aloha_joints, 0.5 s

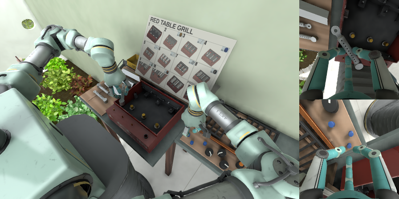R joints 82 37 -93 104 -130 102 93, 486 -171 56, 0 -1 -100, -53 85 0, 23, tips 0 -20 146, 17 10 147, -17 9 146. L joints 92 45 -87 130 -124 108 5, 393 168 150, 6 -6 -100, 70 -71 8, 18, tips 0 18 147, 14 -10 145, -13 -10 146. Torso joints 400. Base. Camera 147 -286 676, 44 47 -77, 67 -74 -7
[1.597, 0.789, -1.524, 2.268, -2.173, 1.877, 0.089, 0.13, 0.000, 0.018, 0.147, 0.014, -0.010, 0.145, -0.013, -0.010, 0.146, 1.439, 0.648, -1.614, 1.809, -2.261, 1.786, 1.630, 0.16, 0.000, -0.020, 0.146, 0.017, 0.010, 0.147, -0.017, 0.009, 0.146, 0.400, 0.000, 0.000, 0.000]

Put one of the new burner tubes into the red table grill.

[1.602, 0.383, -1.587, 1.892, -2.106, 1.740, -0.396, 0.03, 0.000, 0.008, 0.143, 0.008, -0.004, 0.142, -0.006, -0.002, 0.142, 1.439, 0.649, -1.614, 1.812, -2.261, 1.786, 1.631, 0.16, 0.000, -0.020, 0.146, 0.017, 0.010, 0.147, -0.017, 0.009, 0.146, 0.400, 0.000, 0.000, 0.000]
